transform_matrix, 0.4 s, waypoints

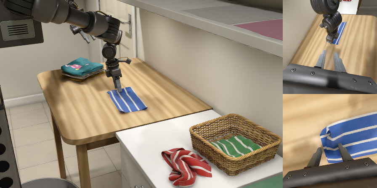R 504 38 25, 15 -6 -99, -9 -99 4, 53. L 426 214 257, 33 -61 -72, -94 -12 -33, 26. Camera -36 -1467 691, 37 83 -40, 91 -42 -2
right matrix: 0.984 -0.095 0.151 0.504 -0.087 -0.995 -0.057 0.038 0.156 0.043 -0.987 0.025; gripper: 0.053
left matrix: -0.110 -0.937 0.332 0.426 -0.782 -0.125 -0.611 0.214 0.614 -0.326 -0.719 0.257; gripper: 0.026

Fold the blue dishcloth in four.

right matrix: 0.984 -0.094 0.152 0.504 -0.087 -0.995 -0.055 0.038 0.157 0.041 -0.987 0.014
left matrix: -0.109 -0.938 0.329 0.426 -0.786 -0.121 -0.606 0.214 0.608 -0.325 -0.724 0.257
